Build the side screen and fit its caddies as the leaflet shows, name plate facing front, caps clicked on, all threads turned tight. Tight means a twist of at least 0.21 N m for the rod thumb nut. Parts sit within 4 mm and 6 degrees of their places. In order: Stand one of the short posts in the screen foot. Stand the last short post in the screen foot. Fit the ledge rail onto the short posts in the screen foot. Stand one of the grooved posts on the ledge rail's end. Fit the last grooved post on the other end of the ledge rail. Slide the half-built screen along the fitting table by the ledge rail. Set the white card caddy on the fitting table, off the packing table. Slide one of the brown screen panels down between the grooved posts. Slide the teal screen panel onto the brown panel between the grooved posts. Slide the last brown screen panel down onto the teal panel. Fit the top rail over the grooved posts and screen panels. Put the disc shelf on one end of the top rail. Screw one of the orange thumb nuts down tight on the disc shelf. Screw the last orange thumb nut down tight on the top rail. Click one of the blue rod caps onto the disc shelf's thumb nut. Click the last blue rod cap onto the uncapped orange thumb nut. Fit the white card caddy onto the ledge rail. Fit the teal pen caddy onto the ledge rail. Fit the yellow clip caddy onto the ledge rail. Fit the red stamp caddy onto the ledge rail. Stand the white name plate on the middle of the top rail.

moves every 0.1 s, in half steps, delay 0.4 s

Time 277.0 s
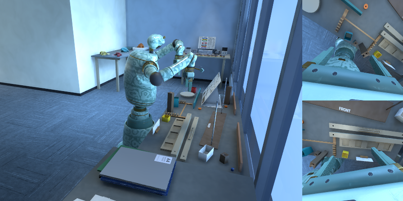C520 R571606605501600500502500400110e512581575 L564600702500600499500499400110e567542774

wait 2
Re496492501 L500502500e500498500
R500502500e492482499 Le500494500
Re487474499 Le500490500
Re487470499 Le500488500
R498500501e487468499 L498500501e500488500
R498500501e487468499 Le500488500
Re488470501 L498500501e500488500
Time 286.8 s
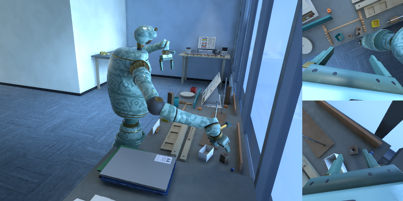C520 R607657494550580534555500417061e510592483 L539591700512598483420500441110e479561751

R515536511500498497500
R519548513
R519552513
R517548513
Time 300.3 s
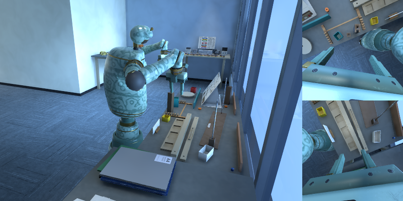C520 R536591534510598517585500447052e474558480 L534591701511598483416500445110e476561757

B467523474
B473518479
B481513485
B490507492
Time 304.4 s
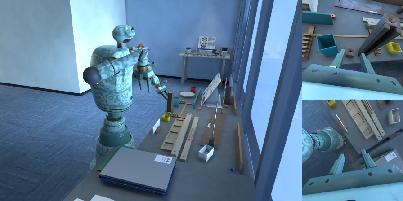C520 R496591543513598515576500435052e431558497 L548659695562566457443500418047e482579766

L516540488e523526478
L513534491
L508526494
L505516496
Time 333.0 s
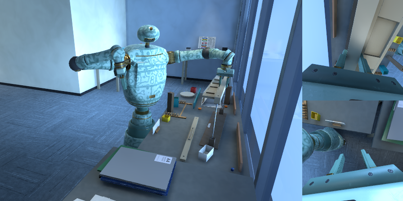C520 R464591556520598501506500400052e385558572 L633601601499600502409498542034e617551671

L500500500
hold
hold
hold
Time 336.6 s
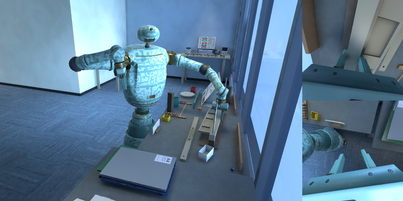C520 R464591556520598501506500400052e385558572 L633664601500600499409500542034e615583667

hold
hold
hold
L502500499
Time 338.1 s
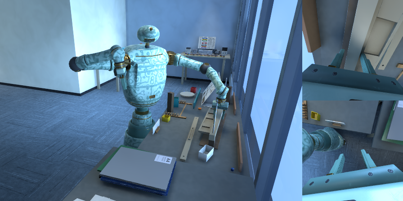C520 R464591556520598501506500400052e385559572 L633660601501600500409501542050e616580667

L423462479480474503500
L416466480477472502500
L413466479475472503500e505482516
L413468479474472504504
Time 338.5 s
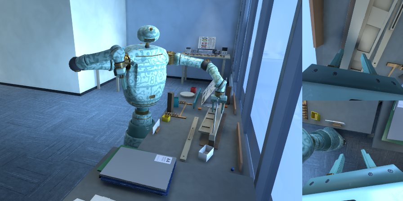C520 R464591556520598501506500400052e385559572 L627648600500600493406502535053e619574672

L415466478474472504500
L415466478475472503500
L415466478475472503500
L416468480475472503500
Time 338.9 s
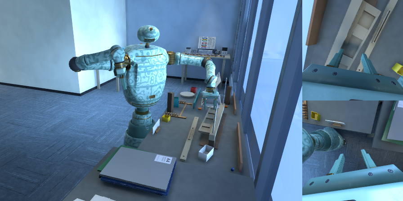C520 R463591556520598501506500400052e385558572 L608640595502597475401506513060e620569678

L425470483478476504500
L439474485482480503500
L457482489487486502500
L472490493491492501500
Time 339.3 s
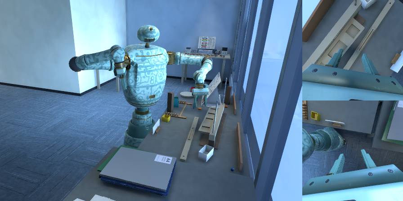C520 R463591556520598501506500400052e385558572 L590633590507591459400504492060e620569674

L489494498496496501500
L496498501
hold
hold
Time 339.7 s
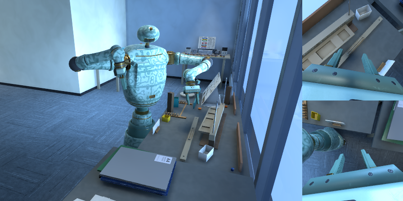C520 R463591556520598501506500400052e385558572 L579628587512586450402501478060e618569669

B498499503
B491497512
B481494525
B472491539
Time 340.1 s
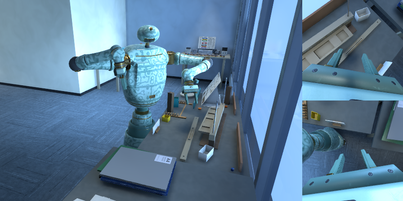C520 R463591556520598501506500400052e385558572 L578628587512585449403500477060e618569669

B464487551
B457484561
B451482568
B447481574
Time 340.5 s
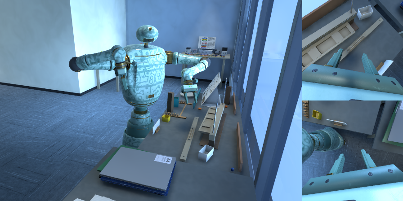C520 R465591558519598502511500401052e386558571 L577628595515585450404500473060e615569676

B445480577
B445479577
B447480574
B450482569
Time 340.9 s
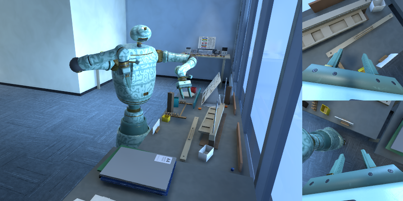C520 R469591567519598506529500404052e389558565 L573628624524585453410500455060e596569708

B456484561
B463487551
B471490540
B481494527
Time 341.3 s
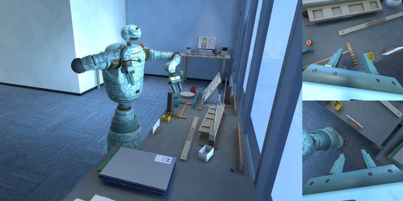C520 R471591580517598510551500414052e395558558 L558628661534585460424500435060e556569752

B491497513
hold
hold
hold
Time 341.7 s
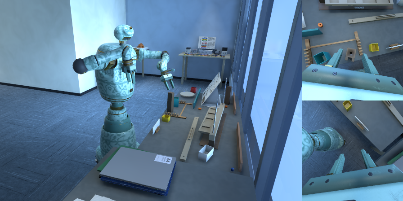C520 R471591587516598512561500421052e397558556 L548628676539585464432500427060e537570765

hold
hold
hold
L503508498
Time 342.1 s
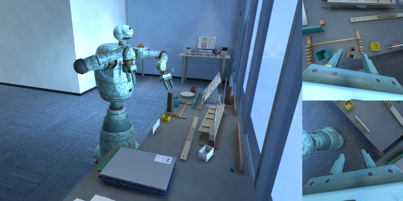C520 R471591587516598512562500421052e398558555 L547628678539585465433500426060e533569768

L505516494
L509528489
L513538488
L513542488
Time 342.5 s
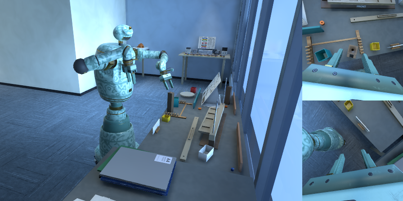C520 R471591587516598512562500421052e398558555 L547628678539585465433500426060e533569768

L510540490
L508536494
L505532494
L504522495
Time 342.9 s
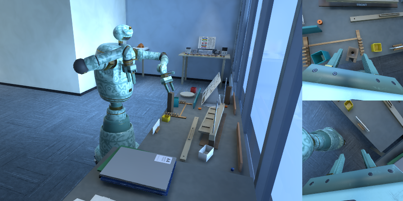C520 R471591587516598512562500421052e398558555 L550636675539585465433500426060e534575765

L503514498
L502506499
hold
hold
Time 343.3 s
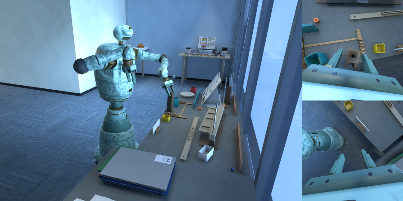C520 R471591587516598512562500421052e398558555 L551643674539585465433500426060e533578763

L498498501498498501460
L498498501498498501460
L500500500500500500460
L500500500500500500490
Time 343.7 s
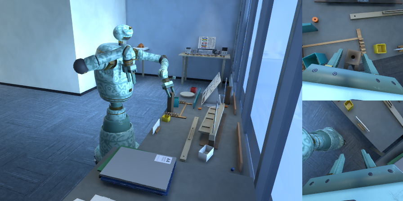C520 R471591587516598512562500421052e398558555 L552644673539585465433500426060e533580762

L500500500500500500490
L500500500500500500490
hold
hold
hold
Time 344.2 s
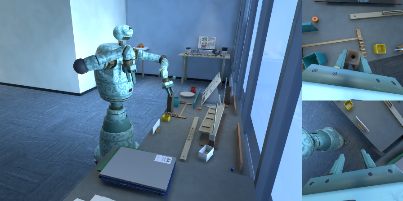C520 R471591587516598512562500421052e398558555 L552644673539585465434500425035e533580763

hold
L500492500
L501482502
L501462502
L503446500499502498500
L510426500499506498500
L522412499500510500500e504442512
L533404501500516500500e501438514
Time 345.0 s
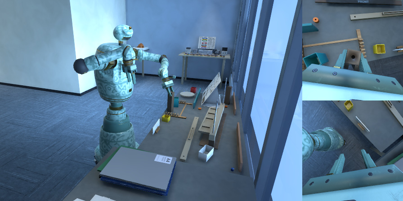C520 R471591587516598512562500421052e398558555 L552642674539585465434500425035e533579763

L541400502500520500500
L546396501500522500500
L550394501500522500500
L550394501499524498500
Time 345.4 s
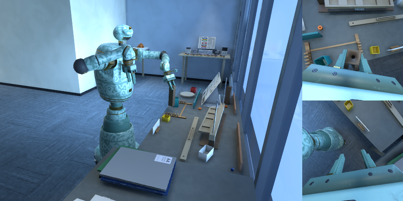C520 R471591587516598512562500421052e398558555 L555626674537585463430500429035e534570765

L550394501499524498500
L551394502502524499500
L551394502502524499500
L548394502499524498500
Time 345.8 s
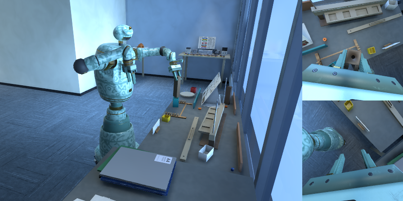C520 R471591587516598512562500421052e398558555 L566601674529585457417499444035e533557768

L548396502499524498500
L548394502499522498500
L548398502500522500500
L543408501500520500500
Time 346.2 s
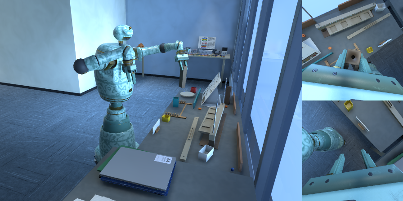C520 R471591587516598512562500421052e398558555 L576579675521586453409499459035e533550763

L536422501499516498500
L526444501500510497500
L515466504500506497500
L507484502
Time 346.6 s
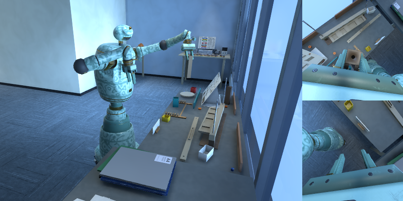C520 R471591587516598512562500421052e398558555 L585560675512586450403499474035e534543754

L502494503500500500500
hold
hold
hold
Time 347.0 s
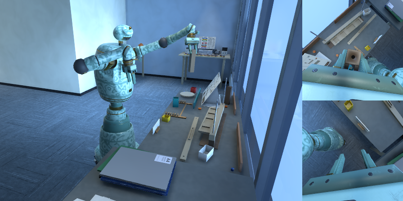C520 R471591587516598512562500421052e398558555 L590550675510585449402500482035e532536740

L498498501
hold
hold
hold
L497498502
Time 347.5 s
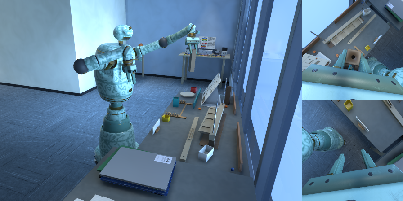C520 R471591587516598512562500421052e398558555 L590550675509585449402500482035e532536740

B502500498
B504500495
B507499491
B509499488
B512499486
B514499484
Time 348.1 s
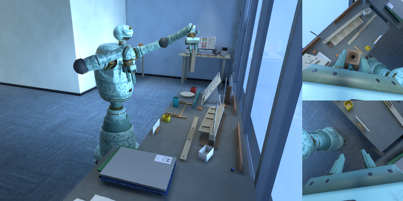C520 R471591587516598512561500421052e398558555 L590550674509585449402500482035e533536739

B516498481
L500498500 B518498478
B520498476
B521498474
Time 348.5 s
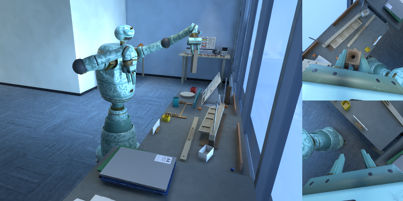C520 R471591583516598511559500419052e397558554 L593550667507585449401500486035e537537735

B523498472
B524498471
B526497469
B527497468
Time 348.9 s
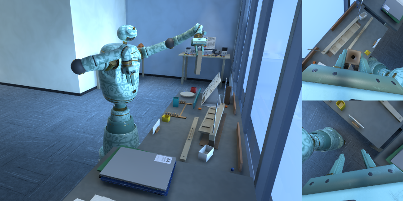C520 R471591577517598510553500415052e395558553 L598550652504586448400500492035e546536724

B528497467
B528497466
B528497465
B529497465
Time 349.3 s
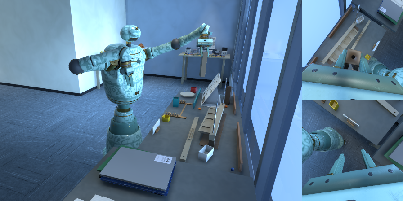C520 R470591567518598508544500410052e392558551 L604550629499585448400500502035e561536705

B529497465
B529497465
B528497466
B527497467
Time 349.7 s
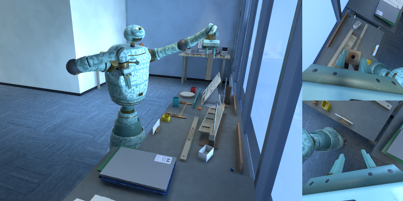C520 R468591558519598507535500406052e389558550 L608550606493585449401500512035e572536685

B527497468
B526497469
B525498470
B523498471
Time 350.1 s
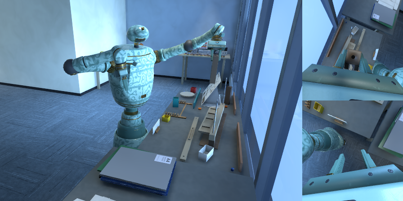C520 R465591550519598505526500404052e386558549 L609550585489586449402500521035e579536670

B522498473
B520498476
B518498478
B516498481
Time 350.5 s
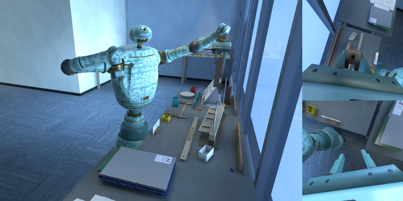C520 R461591541519598503517500401052e382558548 L608550562484586451405500531035e588536646

B515499483
B512499485
B510499488
B508499491
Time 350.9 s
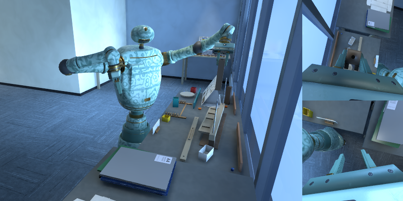C520 R458591536520598502511500401052e380558548 L606550548481586452407500537035e591536635

B505500494
hold
hold
hold
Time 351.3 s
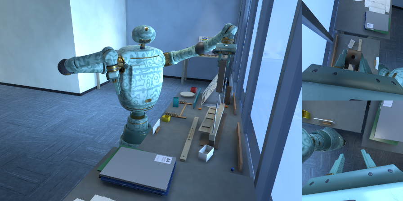C520 R456591532520598501506500400052e378558547 L604550538479586453409500541035e593536624

hold
hold
hold
hold
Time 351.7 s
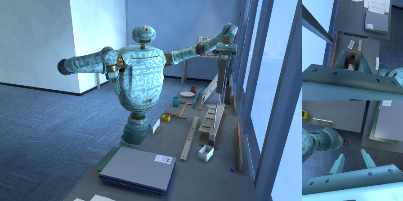C520 R456591532520598501506500400052e378558547 L604550537479585453409500541035e593536623

L498508501
L497520500
L497530500
L496534501
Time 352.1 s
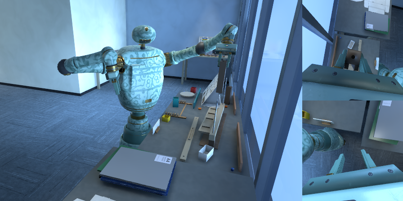C520 R456591532520598501506500400052e378558547 L604550537479585453409500541035e593536623

L496530501
L496524501
L497512500
hold
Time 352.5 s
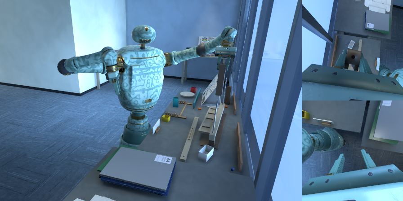C520 R456591532520598501506500400052e378558547 L604556536479586453409500541035e596540625

hold
hold
L500498503
hold
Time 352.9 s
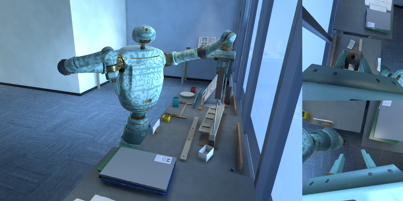C520 R456591532520598501506500400052e378558547 L603560536479586453409500541035e598543626

L501500504497502500500
L499502506496502501500
L500506507
L502510506498500501500
L500512503
L500512500
